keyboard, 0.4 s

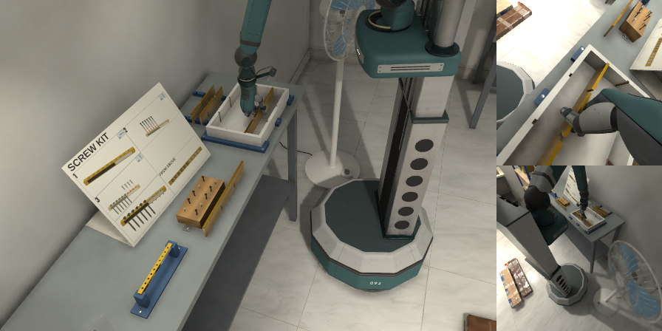R -46 947 1261, 27 81 52, -41 59 -70, 0, tips 51 53 114, 20 40 116, 5 43 114. Base. Camera 1837, -6 70 71, 100 8 0

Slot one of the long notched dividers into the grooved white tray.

> a4 r24 w2 index -1 3 -2
